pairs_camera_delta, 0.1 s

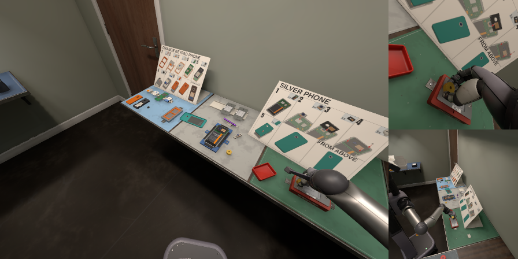R 422 209 550, -1 69 72, 74 -48 47, 17, tips 13 26 104, 19 56 105, 3 54 105, -10 50 102. Base. Camera 587, 0 -68 -73

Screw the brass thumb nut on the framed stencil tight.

position x=+1 y=-1 z=+1 rotation rx=+0.5 ry=+26.6 rz=+27.2 grip=-15 thumb thumb_x=+2 thumb_y=+15 thumb_z=-5 index index_x=-1 index_y=-11 index_z=-3 middle middle_x=+1 middle_y=-6 middle_z=-2 ring ring_x=+0 ring_y=+1 ring_z=+0 | base forward=+0 left=+0 turn_left=+0.0
